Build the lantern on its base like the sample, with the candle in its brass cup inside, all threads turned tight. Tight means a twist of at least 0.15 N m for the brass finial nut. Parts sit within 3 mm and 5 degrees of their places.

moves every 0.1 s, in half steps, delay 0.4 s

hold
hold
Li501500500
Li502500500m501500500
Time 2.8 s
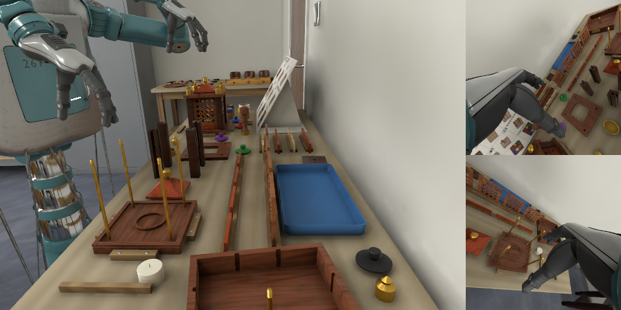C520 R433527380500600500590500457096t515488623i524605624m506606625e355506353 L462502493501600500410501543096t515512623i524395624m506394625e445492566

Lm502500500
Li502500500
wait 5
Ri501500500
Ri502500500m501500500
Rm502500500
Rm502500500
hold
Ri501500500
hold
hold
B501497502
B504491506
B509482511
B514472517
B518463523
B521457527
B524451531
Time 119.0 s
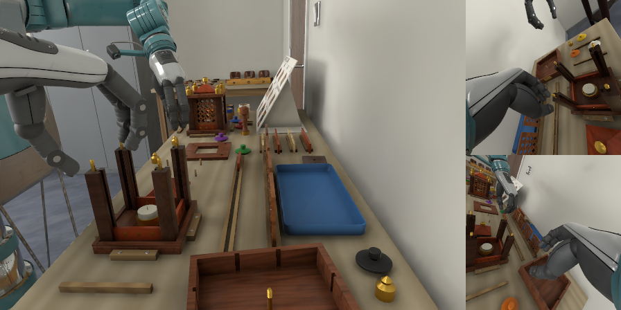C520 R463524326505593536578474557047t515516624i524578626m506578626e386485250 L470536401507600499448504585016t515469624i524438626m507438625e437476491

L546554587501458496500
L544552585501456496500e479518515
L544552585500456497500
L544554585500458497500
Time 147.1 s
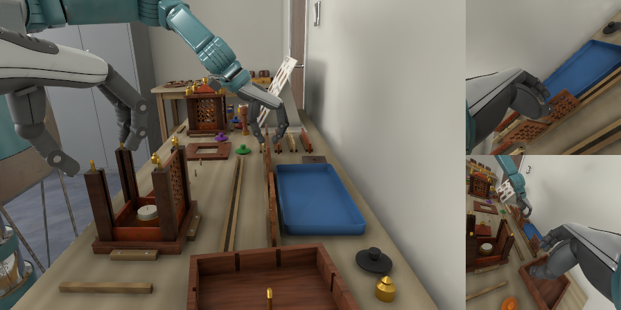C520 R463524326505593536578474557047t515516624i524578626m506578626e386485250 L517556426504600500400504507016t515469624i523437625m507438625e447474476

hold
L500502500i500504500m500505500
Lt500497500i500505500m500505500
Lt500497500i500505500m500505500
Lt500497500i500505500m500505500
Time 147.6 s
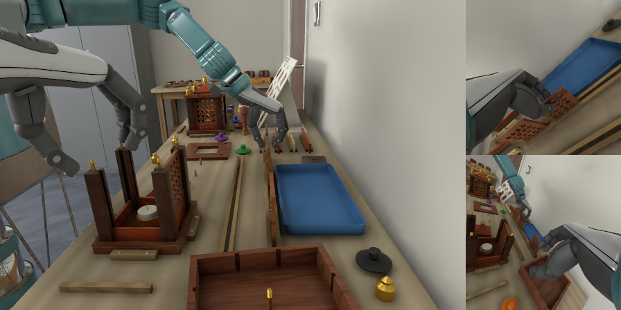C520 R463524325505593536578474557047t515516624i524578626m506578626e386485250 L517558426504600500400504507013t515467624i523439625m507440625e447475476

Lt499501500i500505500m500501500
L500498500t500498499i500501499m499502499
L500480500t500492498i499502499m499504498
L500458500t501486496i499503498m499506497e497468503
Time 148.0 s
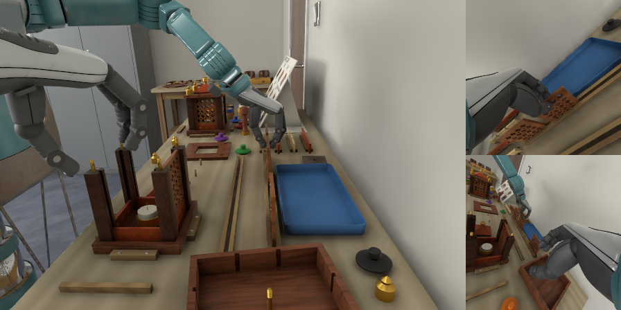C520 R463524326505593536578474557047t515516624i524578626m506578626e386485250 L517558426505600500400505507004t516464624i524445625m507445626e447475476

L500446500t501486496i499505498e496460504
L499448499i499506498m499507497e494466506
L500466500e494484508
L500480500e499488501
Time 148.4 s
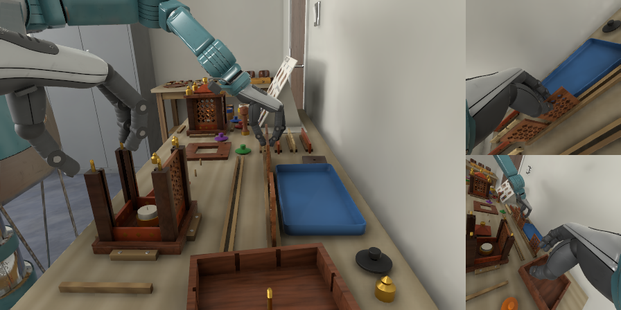C520 R463524326505593536578474557047t515516624i524578626m506578626e386485250 L517555426504600500400504507003t515464624i523446625m506446626e447474476

Le500496500
hold
hold
L501500501
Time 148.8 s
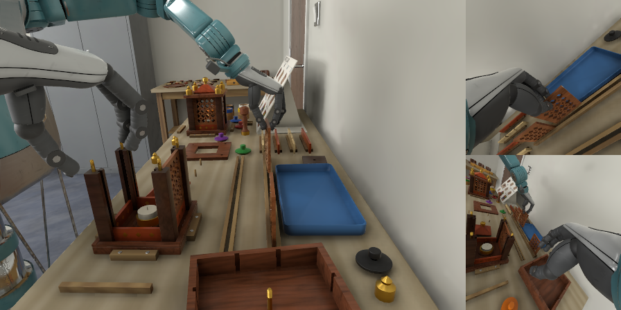C520 R463525326505593536578474557047t515516624i524578626m506578626e386484250 L517546426505600500400505507001t515463624i524446625m506447626e446467477

hold
L493494496500506500500
L478484488500516500500
L456470475500532500500
L433458462500550500500e473478541
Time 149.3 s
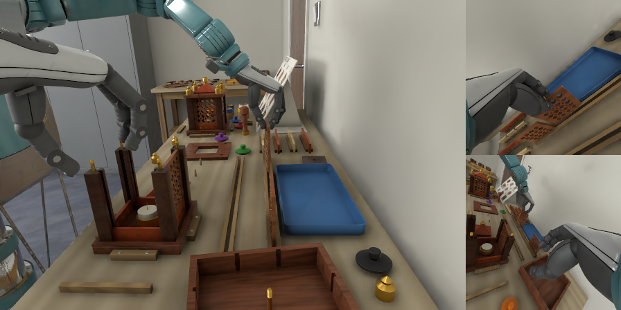C520 R463524326505593536578474557047t515516624i524578626m506578626e386484250 L517546426505600500400505507001t515463624i524446625m506447626e446467478

L417448455500562500500e468478545
L413444454499566499500
L413440451499568499500
L410442451499568501500
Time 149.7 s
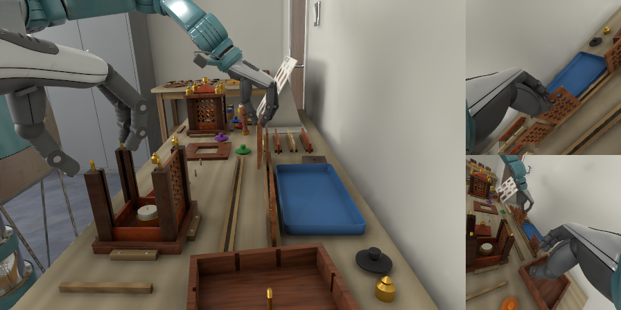C520 R463524326505593536578474557047t515516624i524578626m506578626e386484250 L510542423505600499403505523001t515463624i524446625m506447626e444465480

L410442448499568501500
L411442449499568501500
L411442449499570501500
L409446449499570501500
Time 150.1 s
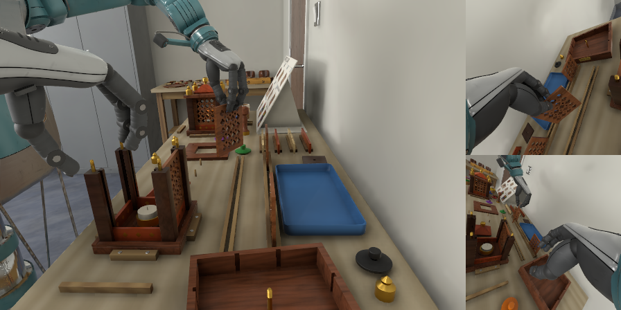C520 R463524326505593536578474557047t515516624i524578626m506578626e386484250 L492530413505600497424506565001t515463624i524446625m506447626e437459489

L409450449499570501500
L411454449499568501500e517504480
L426474458499558501500e520506478
L449504471499538501500e519510479
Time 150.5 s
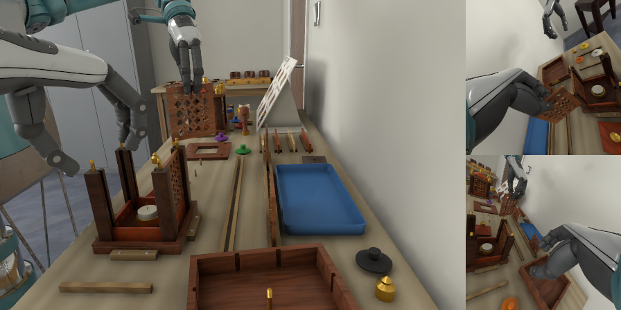C520 R463524326505593536578474557047t515516624i524578626m506578626e386484250 L474518403503600495463506593001t515463624i524446625m506447626e434455491

L473530484500520503500
L489544494
L499538499499502501500i498507497
L500522500
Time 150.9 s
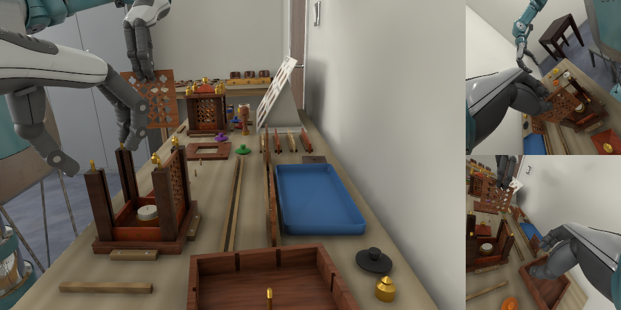C520 R463524325505593536578474557047t515516624i524578626m506578626e386485250 L457511394501600493506507600001t515463624i524446625m506447626e436456488

L501508501
L500502500
hold
hold
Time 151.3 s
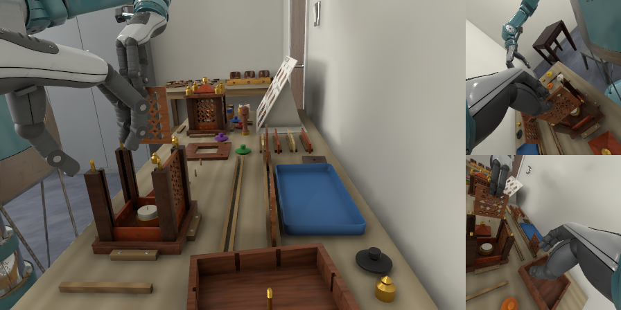C520 R463524326505593536578474557047t515516624i524578626m506578626e386485250 L455518392499600493511507599001t515463624i523446625m506447626e439460486

L501502499501500499500
L501506499503500497500
L501508499503500497500
L501510499
L500510500501500499500
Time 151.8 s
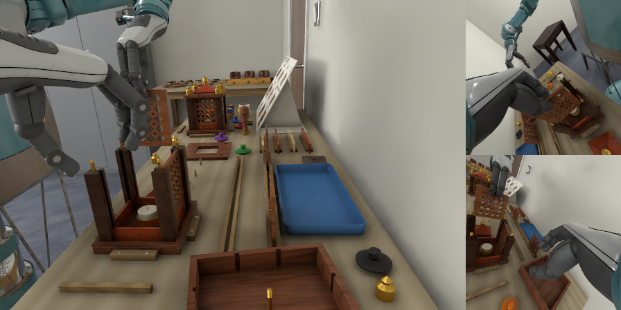C520 R463524325505593536578474557047t515516624i524578626m506578626e386485250 L455519393499600493511507599001t515463624i523446625m506447626e439460487

L500510500
L500508500
hold
hold
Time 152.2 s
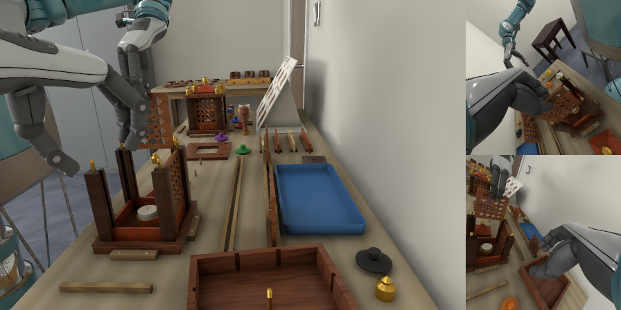C520 R463524325505593536578474557047t515516624i524578626m506578626e386485250 L456521392501600494512506599001t515463624i523446625m506447626e440460486

Lt500488496
hold
L500502500
L500518500
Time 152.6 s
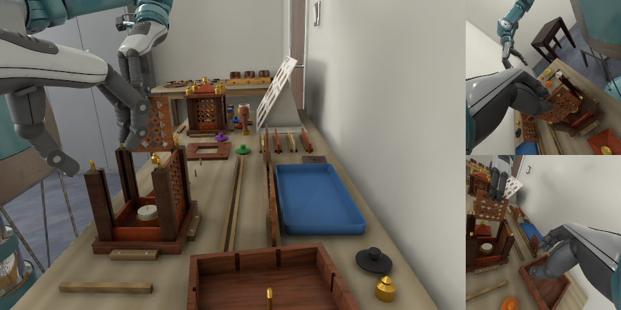C520 R463524326505593536578474557047t515516624i524578626m506578626e386485250 L456522392501600495512505599001t515463624i523446625m506447626e440461485

L500538500e506510494
L500558500
L500568500
L500574500
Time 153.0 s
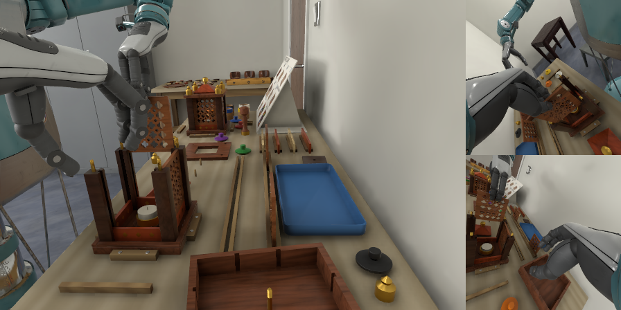C520 R463524326505593536578474557047t515516624i524578626m506578626e386485250 L456523392501600495511505599001t515463624i523446625m506447626e440461485

L500572500
L499564499e509530492
L500548500e507520490
L500528500e504514493
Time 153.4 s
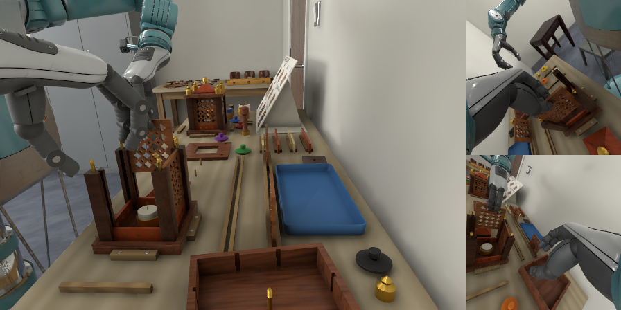C520 R463525325505593536578474557047t515516624i524578626m506578626e386484250 L456535392501600495511505599001t515463624i523446625m506447626e442465484

L500514500e501506499
Le501500499
hold
hold
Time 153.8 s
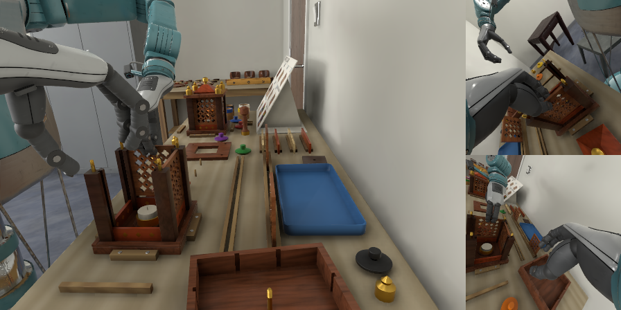C520 R463524325505593536578474557047t515516624i524578626m506578626e386484250 L455547392501600494512505599001t515463624i523446625m506447626e444471482

hold
hold
R514508511497506500500t500506500i500494500m500494500 L500500500t500494498i500503499m500503498
R529516527494512500500t500512500i500488500m500488500 Lt501500500i500501500m500501500
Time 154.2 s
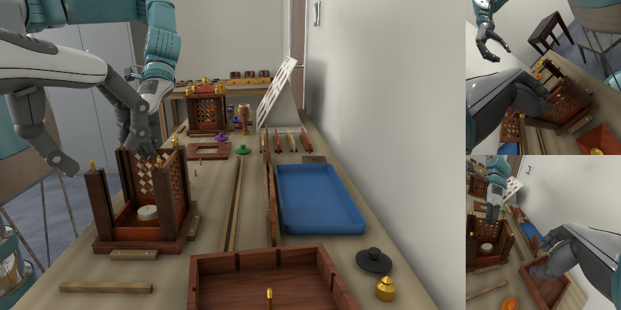C520 R463524326505593536578474557047t515516624i524578626m506578626e386485250 L455548392501600494512505599001t515463624i523446625m506447626e444472482

R552524547490522501500t500512500i500487500m500487500 Lt500501500i500499500m500499500
R569532562486530503500t500510500i500494499m500494499 Lt500501500i500498500m500498500
R580536570483536503500t500503500i500494499m500494499 L500498500t500502500i500497500m500497500
R583536573483538503500t500503500i500497500m500497500 L500494500t500502500i500497500m500497500
R584536575484538504500t500500499i500499500m500499500 L500480500t500505500i500494500m500493500
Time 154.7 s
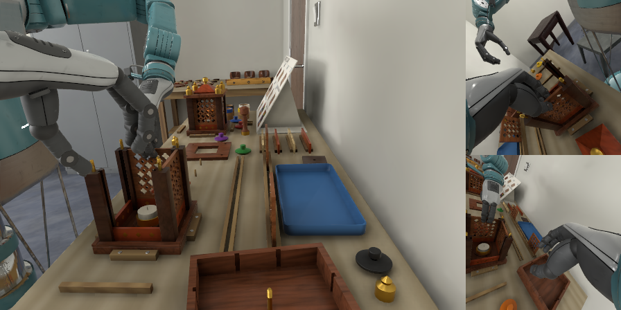C520 R466526328506594534580475554037t515521624i524573626m506573626e390487251 L455548392501600495511505599002t515464624i523446625m506447626e444472482

R584538575484536504500t501505499i499498500m500498499 L501464501t500504500
R583538573486536505500t500499500i499500500m500499500 L504452507499498501500t500502500
R583540573484536507500t500503500i500498500m500498500 L511446514496492504500m501498500
R581538572486536508500t500505499i500497499m500497499 L528452537494476508500e470480541
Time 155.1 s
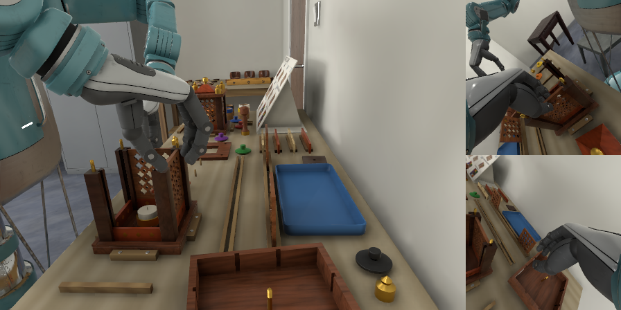C520 R481533341510597522591483537019t515529624i524563625m506563625e411497263 L455547392501600495511505599008t515466624i523443625m506444626e444472482

R576536569487534507500t500499500i501500500m500501500 L546460561490460513500
R557528553490526504500t500502500i500499500m500499500 L556470580486448514500i501499500
R539520537493518504500t500497501i500502501m500502501 L558474586484444515500
R522512517 L561476586483444514500
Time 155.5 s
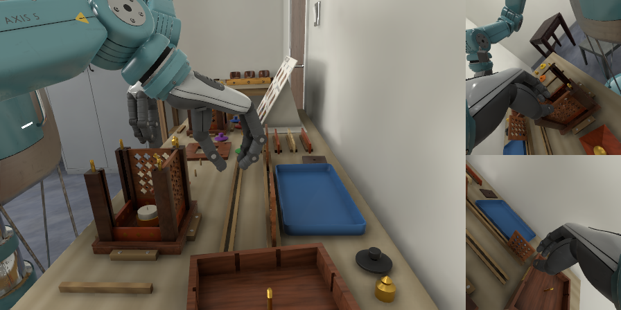C520 R499541356509599509599490514016t515531624i523563625m506562625e430504287 L456538393500600493509507599016t515469624i523438625m506438626e441469485

R511506506497504500500i500501500 L561476586480444511500e439508549
L557478581480446508500
R500500503 L551480576482452507500
L539488557487464504500
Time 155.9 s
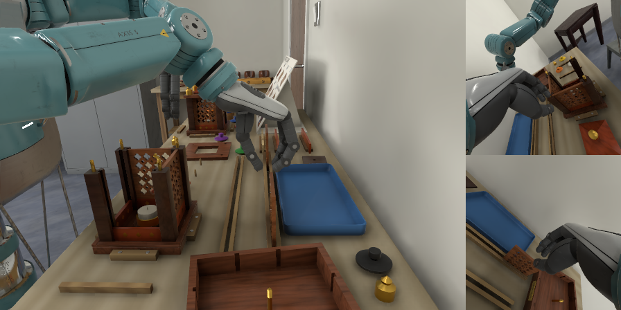C520 R511547367505600501600495495013t515533624i524561625m506561625e439504309 L467531408495598484475515596017t515469624i524438625m507438626e430469498

L528490537491476503500
L513494519496486501500
L506496509
hold
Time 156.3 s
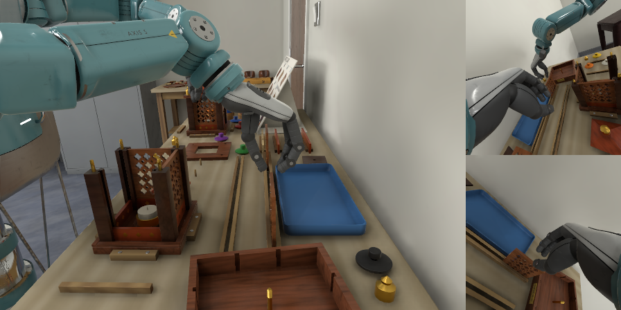C520 R512548368505600499600495493016t515531624i524562625m506562625e439503312 L479526424497595468440524576017t515469624i524437625m507438626e418470508

L501500501500500500500
L500500500
hold
hold
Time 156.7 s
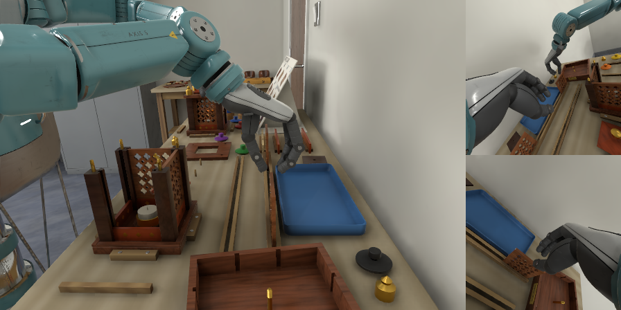C520 R512548368505600499600495493016t515531624i524562625m506562625e439503312 L483525429500593464431526567017t515469624i524437625m507438626e414471510

R499518499501500501500
R497536500
R499546501
R500542500
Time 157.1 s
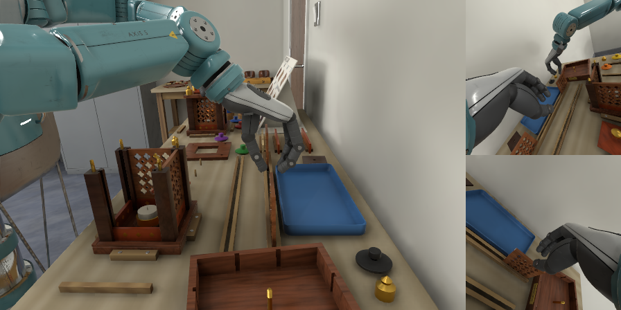C520 R512548368505600499600495493016t515531624i524562625m506562625e439503312 L483524430500593464431526567017t515469624i524437625m507438626e414471510

R500528500
R500512500
hold
hold
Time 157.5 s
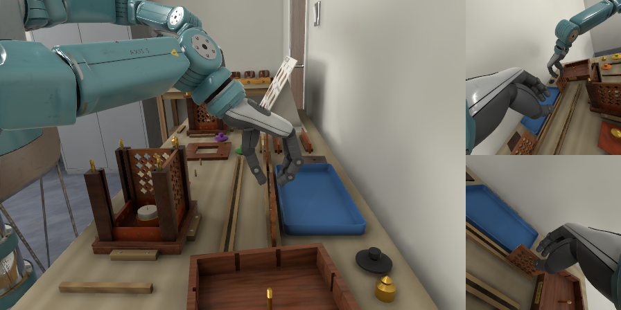C520 R512555368504600500600496493016t515531624i524562625m506562625e438505313 L483525429500593464431526567017t515469624i524437625m507438626e415471510

R500502500t500502500i500498500m500497500
Rt500505500i500496500m500495500
R500502500i500496500
Rt500504500i500496500m500495500
Rt500504500i500496500m500495500
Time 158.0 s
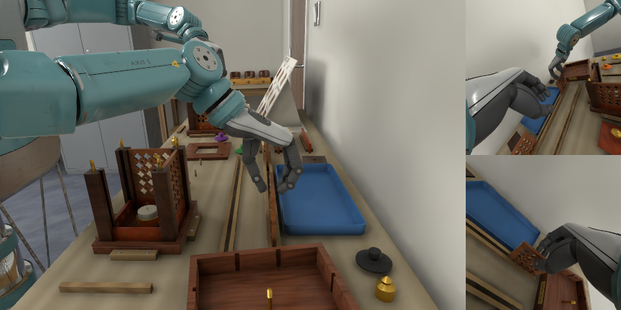C520 R512557368505600500600495493016t515531624i524562625m506562625e437507313 L483524429500593464431526567017t515469624i524437625m507438626e414471510

Rt500504500i500496500m500495500
Rt499500500i500495500m500499500
R500496500t500499500i500495500
R500478500t500504499i500499500m500497499
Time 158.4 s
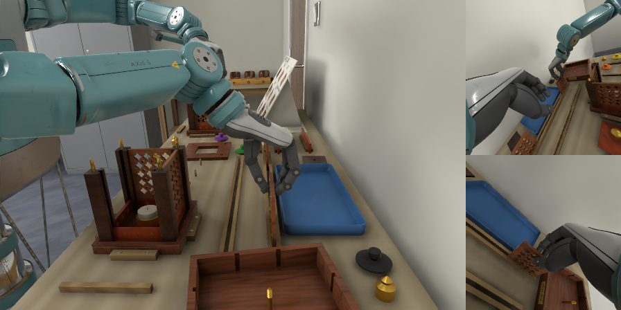C520 R512558368505600500600495493006t515536624i524558625m506557625e437507313 L483525429500593464431526567017t515469624i524437625m507438626e414471510

R500458500t501511497i499498499m500495498
R500446500t501516495i498496498m499493497 L500500500
R500448500i498495497
R501464499t501514495i498493497m499492496
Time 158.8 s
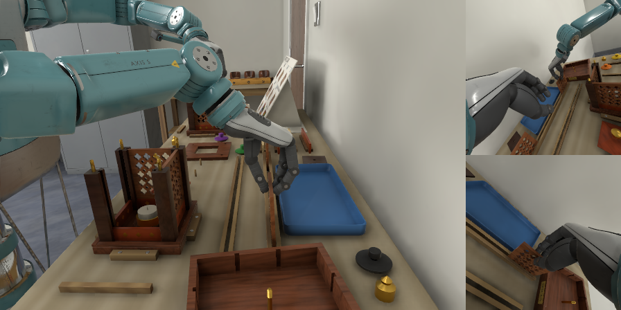C520 R512557368504600500600496493004t515535625i524554626m506555626e437507313 L483525429500593464431526567017t515469624i524437625m507438626e414471510

R500482500i499493497
hold
Rm500493497
hold
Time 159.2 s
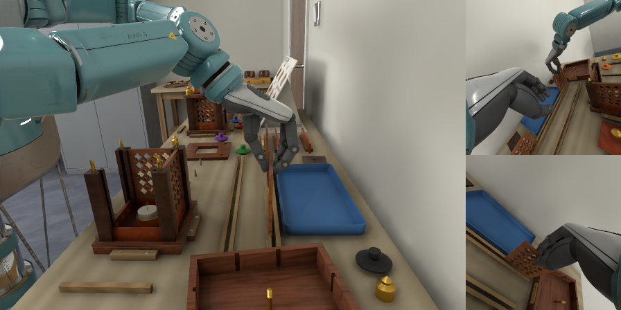C520 R512547368505600500600495493001t515538624i523555625m506554626e439504312 L483525429500593464431526567017t515469624i524437625m507438626e415471510

hold
R486488500500490500500e499492479
R467472498500476500500
R446450497499458499500
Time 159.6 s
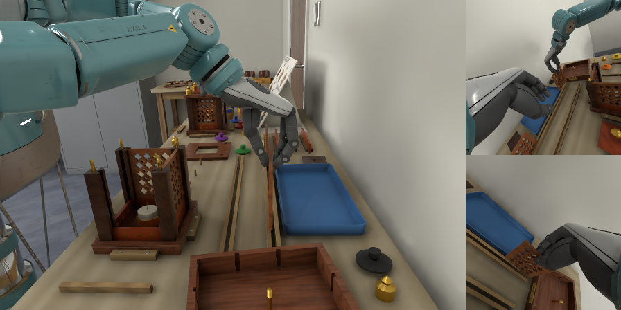C520 R512546368505600500600495493001t515538624i524555625m506554626e439503312 L483525429500593464431526567017t515469624i524437625m507438626e415471510

R429436496499442499500
R419426495497434500500
R415424496499432501500
R414424498499430501500e481460432
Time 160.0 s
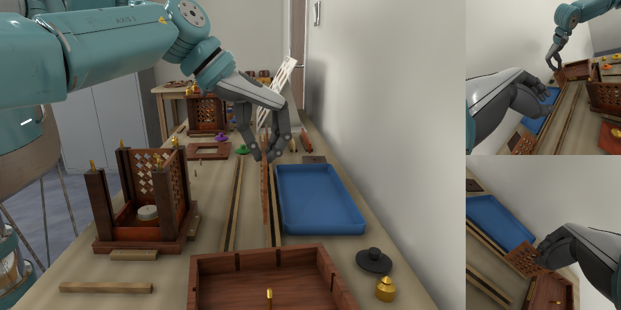C520 R508542368505600500600495505001t515538624i524555625m507554626e439501308 L483525429500593464431526567017t515469624i524437625m507438626e415471510

R415424496500430500500
R414430495500430500500
R412438496500428500500
R412450496500428500500
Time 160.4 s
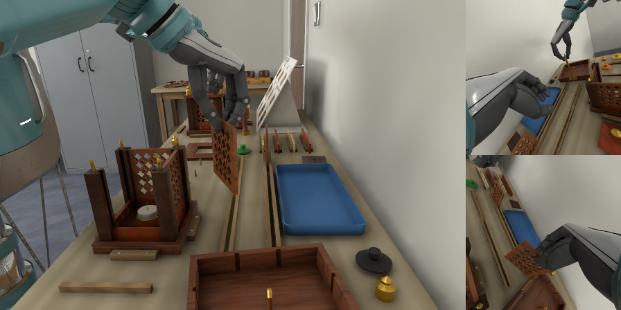C520 R491527367506600501587495549001t515538624i524555625m507554626e435497292 L483525429500593464431526567017t515469624i524437625m507438626e415471510

R412462496500430500500
R415476496500430500500
R421490496500434500500
R442514498500452500500
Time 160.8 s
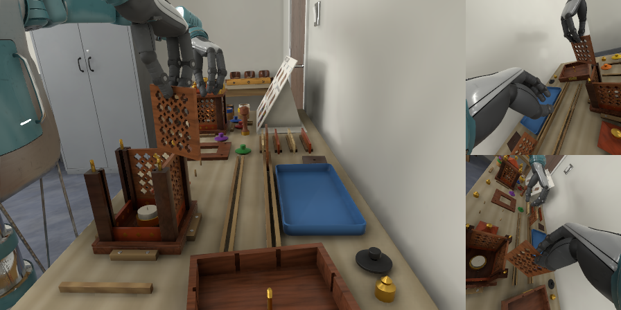C520 R473513366506600503553494585001t515538624i524555625m507554626e431490282 L483525429500593464431526567017t515469624i524437625m507438626e415471510

R465534498500470500500
R484544498
R494542500500496503500m499492496
R500530500
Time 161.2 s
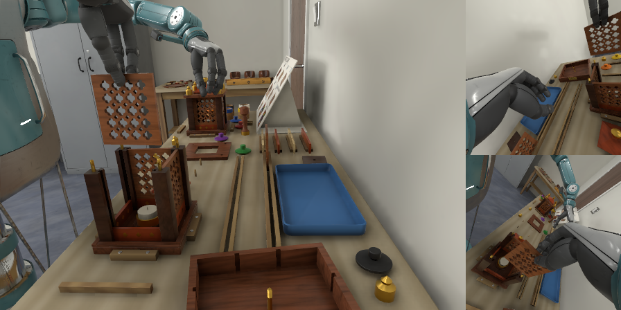C520 R456509365505600506508494599001t515538624i524555625m507554626e428489278 L483525429500593464431526567017t515469624i524437625m507438626e415471510

R501514501
hold
R500502500
hold
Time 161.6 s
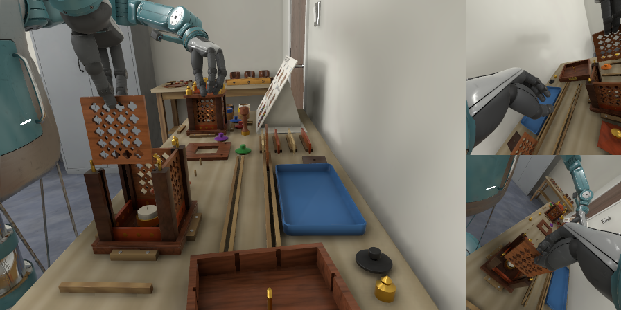C520 R453518365504600506499494600001t515538624i524555625m507554626e426494277 L483525429500593464431526567017t515469624i524437625m507438626e415471510

hold
hold
R500500500500500497500
R501502499500502497500
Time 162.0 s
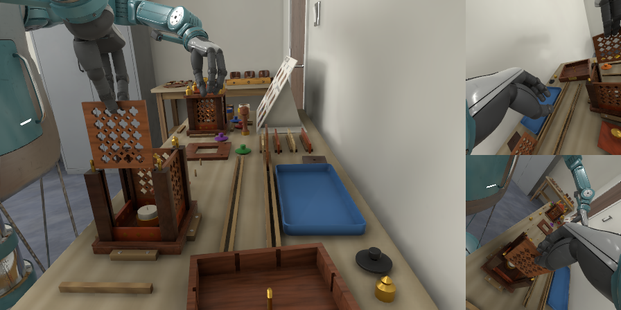C520 R453519365504600506500494600001t515538624i524555625m506554626e426495277 L483525429500593464431526567017t515469624i524437625m507438626e415471510

R501504496500504497500
R500508497
R500510500
R501510501
R501508501
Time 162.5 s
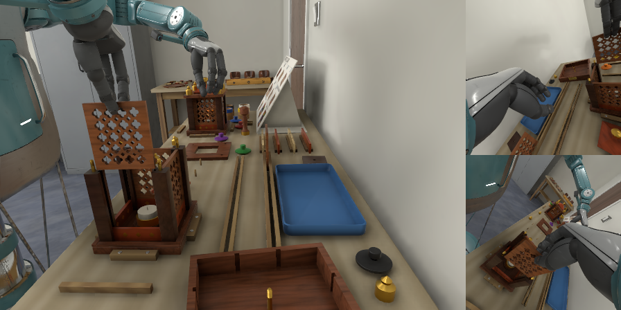C520 R454519365505600506500494600001t515538624i524555625m506554626e426495277 L483525429500593464431526567017t515469624i524437625m507438626e415471510

hold
hold
hold
R500518500
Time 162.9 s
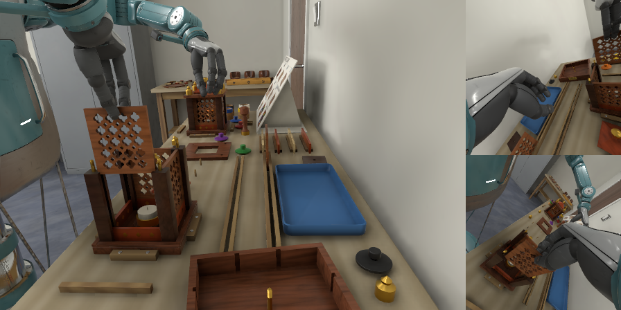C520 R454521365506600506501494600001t515538624i524555625m506554626e425496276 L483525429500593464431526567017t515469624i524437625m507438626e415471510

R500540500
R499560499
R500568500
R500574500
R500572500
